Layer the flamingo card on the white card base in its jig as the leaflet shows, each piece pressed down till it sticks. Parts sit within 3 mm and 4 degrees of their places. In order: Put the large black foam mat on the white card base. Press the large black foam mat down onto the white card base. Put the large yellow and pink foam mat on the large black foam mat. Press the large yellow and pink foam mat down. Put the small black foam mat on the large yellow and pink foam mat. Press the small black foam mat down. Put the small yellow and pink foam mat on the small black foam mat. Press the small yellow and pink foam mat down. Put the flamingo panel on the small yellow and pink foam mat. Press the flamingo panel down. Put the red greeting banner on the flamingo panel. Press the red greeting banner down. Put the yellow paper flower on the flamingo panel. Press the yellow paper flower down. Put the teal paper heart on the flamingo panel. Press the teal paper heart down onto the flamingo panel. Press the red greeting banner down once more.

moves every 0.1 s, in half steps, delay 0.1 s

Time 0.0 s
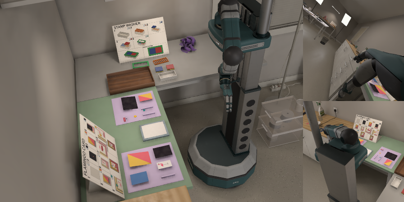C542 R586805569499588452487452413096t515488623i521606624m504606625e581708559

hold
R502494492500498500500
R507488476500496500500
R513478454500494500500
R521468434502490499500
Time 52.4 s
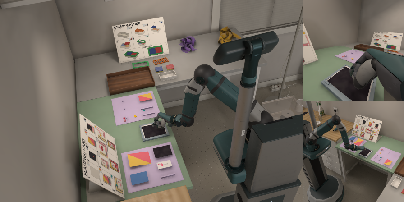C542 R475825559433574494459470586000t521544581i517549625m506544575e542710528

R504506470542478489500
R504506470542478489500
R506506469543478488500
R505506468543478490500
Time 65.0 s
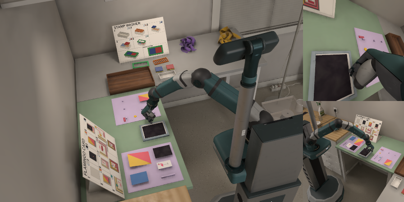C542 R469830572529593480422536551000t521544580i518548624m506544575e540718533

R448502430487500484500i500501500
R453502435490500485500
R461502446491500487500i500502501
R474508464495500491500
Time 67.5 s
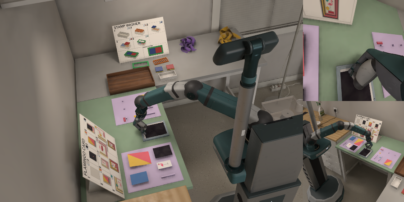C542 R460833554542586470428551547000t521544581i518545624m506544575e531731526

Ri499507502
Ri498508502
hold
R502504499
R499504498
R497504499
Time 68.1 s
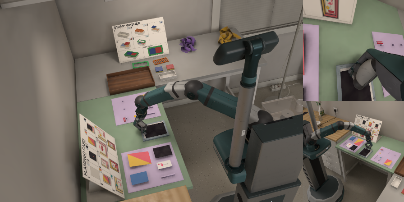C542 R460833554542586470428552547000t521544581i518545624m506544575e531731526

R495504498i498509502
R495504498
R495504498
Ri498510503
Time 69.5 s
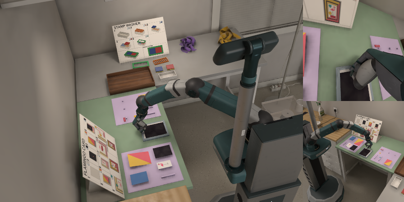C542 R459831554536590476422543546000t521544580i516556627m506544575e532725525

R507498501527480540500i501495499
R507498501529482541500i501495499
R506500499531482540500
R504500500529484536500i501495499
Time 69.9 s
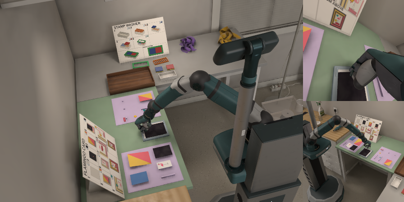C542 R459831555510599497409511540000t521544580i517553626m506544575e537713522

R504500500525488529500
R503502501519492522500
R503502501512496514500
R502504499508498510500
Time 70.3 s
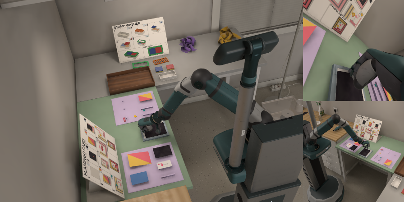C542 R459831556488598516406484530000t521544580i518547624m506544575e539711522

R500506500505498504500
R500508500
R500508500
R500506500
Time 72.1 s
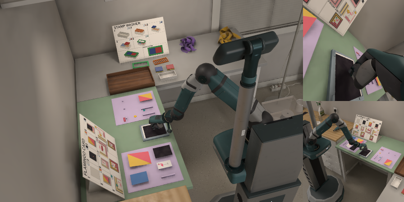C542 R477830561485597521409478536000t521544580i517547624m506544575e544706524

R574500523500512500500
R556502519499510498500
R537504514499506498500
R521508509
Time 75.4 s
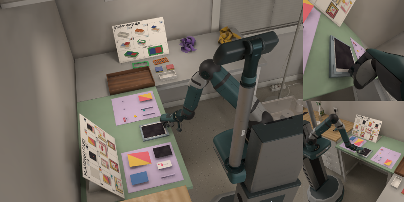C542 R491832565487597521412479543000t521544580i518546624m506544575e549704529

R499494503482516505500i499502501
R499500503476522506500
R499502503472528506500
R499500503467532507500
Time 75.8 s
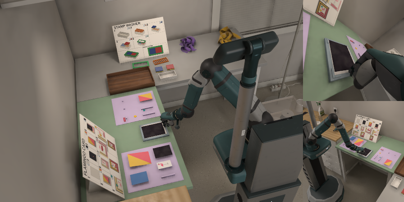C542 R491832565485598509420482557000t521544580i517547624m506544575e550702529

R499500503467532507500
R501500502472532506500
R501500502478526505500
R501500502484518504500
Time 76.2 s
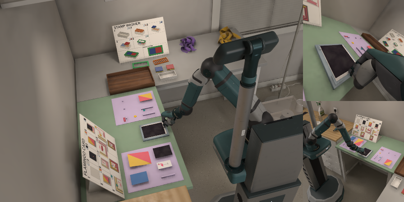C542 R491832565480598491436494577000t521544580i517547624m506544575e551702529

R501502502489512501500
R501502502492508502500
R500504500
R500506500498502501500
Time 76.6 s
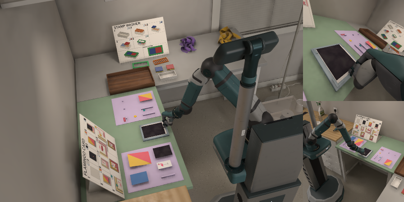C542 R491832565477596486443499582000t521544580i517547624m506544575e551702530

R500506500
R500504500
R500502500
hold
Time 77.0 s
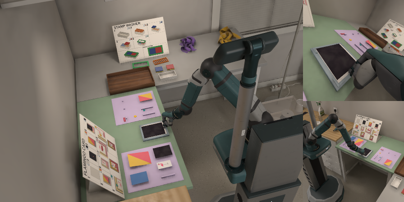C542 R491833565477596485444499583000t521544580i517547624m506544575e550703530

hold
R500494500
R498486501
R487484498500498500500
R471490493500496500500
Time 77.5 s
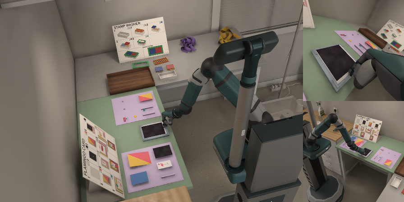C542 R490831565477596485444499583000t521544580i517547624m506544575e551702530

R446496489500492500500
R423498485499488498500
R408500482500486500500
R403500480500488500500
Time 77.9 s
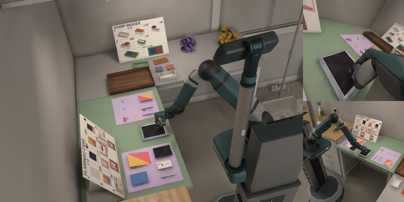C542 R477830562479596483438500578000t521544580i517547624m506544575e548704527

R412500480500490500500
R424498482501490502500
R445500487501494502500
R463502491500496500500
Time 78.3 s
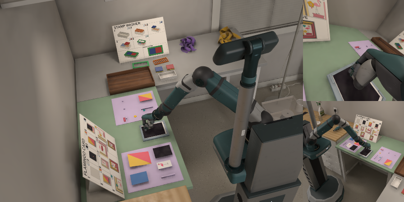C542 R460831559480596482432500573000t521544580i517547624m506544575e541710525

R481508494
R492510498
R497510499501500502500
R499508498
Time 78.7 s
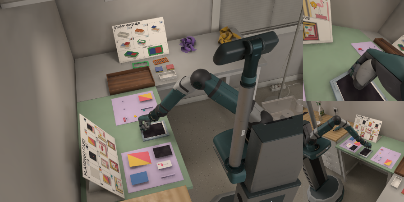C542 R456832558481596481431500572000t521544580i517547624m506544575e538714524

R504504498
R505500502
R506498503
R505498502
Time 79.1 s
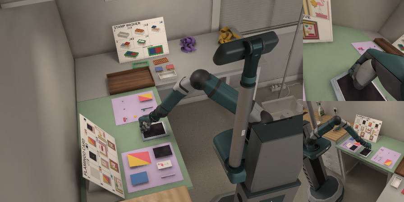C542 R457833558480596482431499572000t521544580i517547624m506544575e538714524

R507500501500502500500
R508500502
R508500502
R511500503
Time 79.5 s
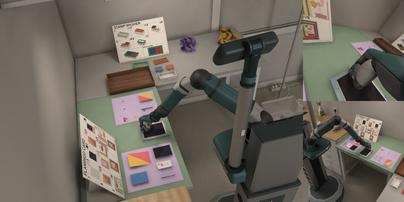C542 R457833558480596482431499573000t521544580i517548625m506544575e538714524

hold
hold
hold
hold
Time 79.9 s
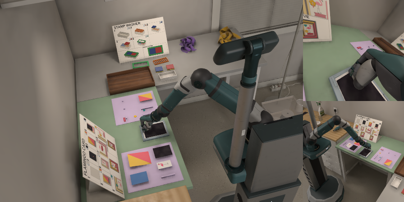C542 R459833558480596482432499573000t521544580i517547624m506544575e539713525

R498496501
R497492499
R501488497
R511486494
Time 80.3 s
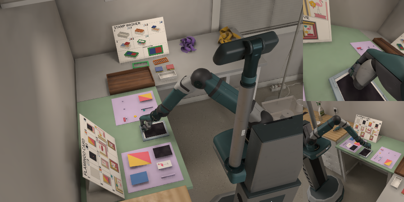C542 R458832558480596482432500573000t521544580i517547624m506544575e539713525

R529488491
R549494485500502500500
R567500477
R579502473500502500500
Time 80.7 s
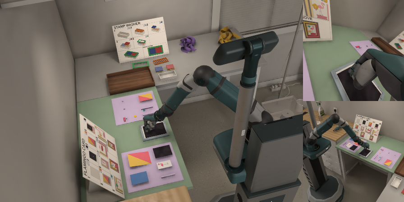C542 R466830555480596482432499573000t521544580i517547624m506544575e542708524

R575500475500502500500
R564500479499502498500
R544502485499502498500
R530506488
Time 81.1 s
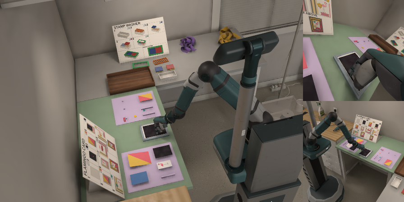C542 R480830550479596482433499574000t521544580i517547624m506544575e546702522

R517508493
R506510499
R500510500
R500508500
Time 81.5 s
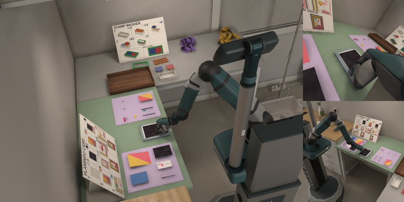C542 R483832549480596482434499575000t521544580i517547624m506544575e547701523

R498504501
R497500504
R497500506
hold
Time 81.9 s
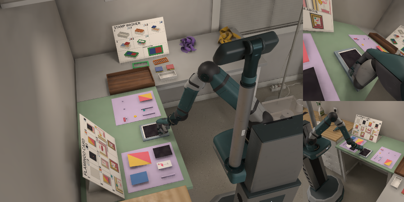C542 R483833550480596482434500575000t521544580i517547624m506544575e546702523

R497500504
R497498504500502500500
hold
R499500503
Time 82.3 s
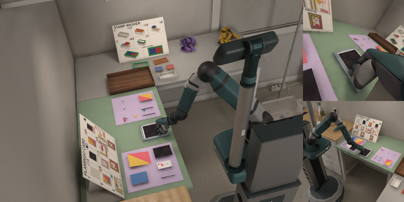C542 R482833551479596482434500575000t521544580i517547624m506544575e546703523

R498500501500500500500
R500500500
hold
hold
R503500496
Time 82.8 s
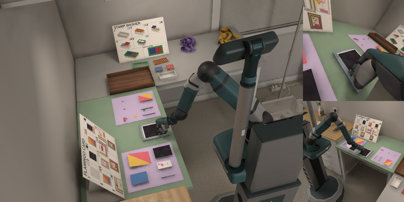C542 R482833551479596482434500575000t521544580i517547624m506544575e546703523

R505500493
hold
R503502496
R500502500
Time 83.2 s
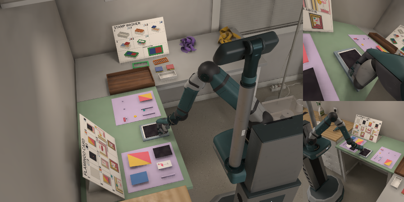C542 R483833550479596482434500575000t521544580i517547624m506544575e546702523

R497500504
hold
R497500504
R497500504
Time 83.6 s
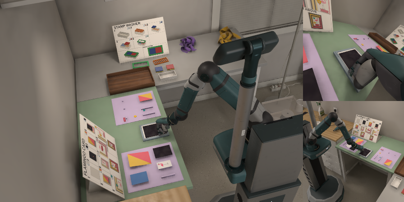C542 R483833550479596482434500575000t521544580i517547624m506544575e546703523

hold
R501500502
hold
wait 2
R501494497
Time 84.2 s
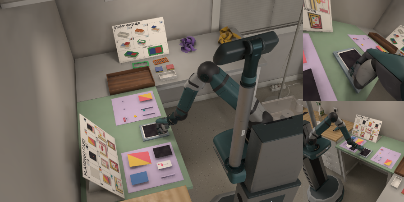C542 R482833551479596482434500575000t521544580i517547624m506544575e546703523

R502490495
R504486498503496501500
R506486506506494499500
R512490518515488499500
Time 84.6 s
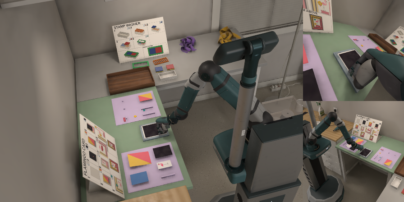C542 R483831551480597484433498574000t521544580i517547624m506544575e547702523

R520496528523482496500
R528498539534476495500
R532500546540472494500
R530500543539474492500
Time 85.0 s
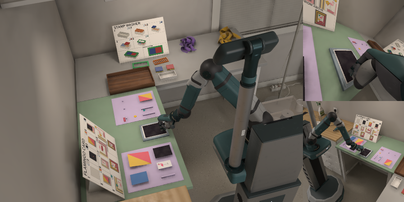C542 R487830558484599500423487562000t521544580i517547624m506544575e549701525

R528502535533478493500
R522502527525484495500
R515504519518490495500
R508508510510494497500
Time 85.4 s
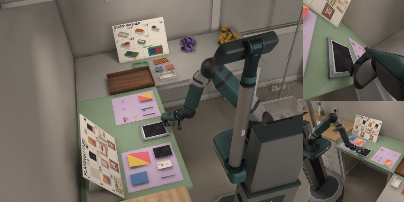C542 R493830565487597519414479546000t521544580i517547624m506544575e550701528

R503512505
R501512502
R500508500
R497504499
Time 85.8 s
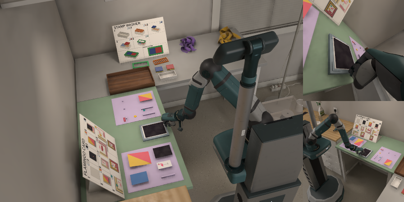C542 R493832566487597522413479544000t521544580i517547624m506544575e549703529

R496502500
R495500498
hold
R495498498500500500500
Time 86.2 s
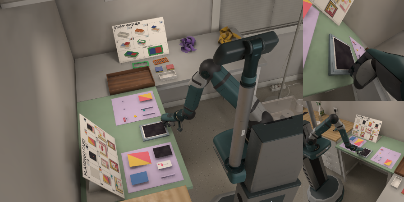C542 R492833566487597522413479544000t521544580i517547624m506544575e549704530

hold
R496500500
R497500499500498500500
hold
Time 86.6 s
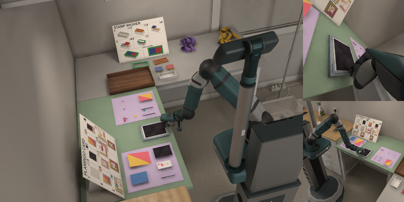C542 R491833566487597522413479544000t521544580i517547624m506544575e549704529

hold
R500500500500500500500
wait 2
R504500500
R510500501500502500500
R508500502
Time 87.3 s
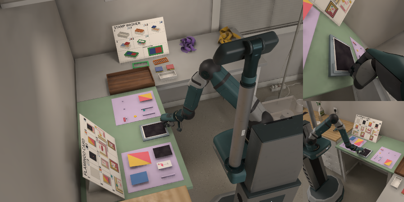C542 R492833566487597522412479543000t521544580i517547624m506544575e549704529

hold
R498502501
R497500499
R496500497
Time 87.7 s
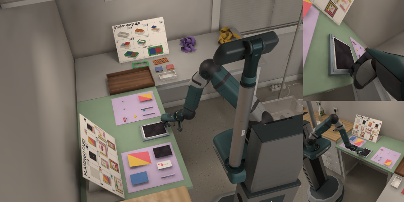C542 R492833566487597522413479544000t521544580i517547624m506544575e549704530

R495500498
R496500500500498500500
R497500499
hold
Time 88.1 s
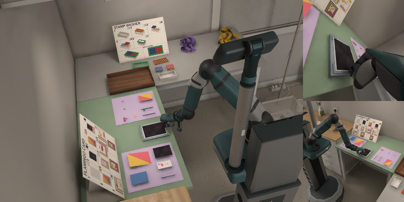C542 R491833566487597522412479543000t521544580i517547624m506544575e549704529

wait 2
R503494501
R503488501
R495482498498502501500
R480482497496502502500
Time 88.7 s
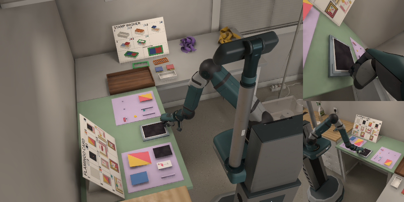C542 R492832566487597522412479543000t521544580i517547624m506544575e549703529

R458490494494502506500
R439498492490504508500
R433502491488504507500
R440502490488504507500
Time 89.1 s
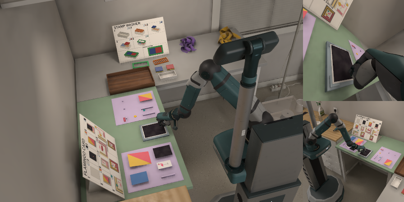C542 R484830565484597517414478546000t521544580i517547624m506544575e548704527

R459508493492504507500
R477514496496502505500
R491516496
R496514497
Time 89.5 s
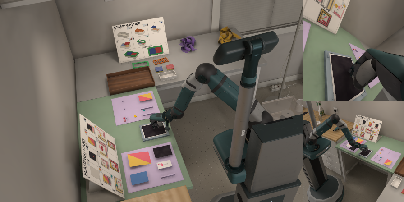C542 R474832563481597511416478549000t521544580i517547624m506544575e544708527

R500510500
R503508501
hold
R502508499
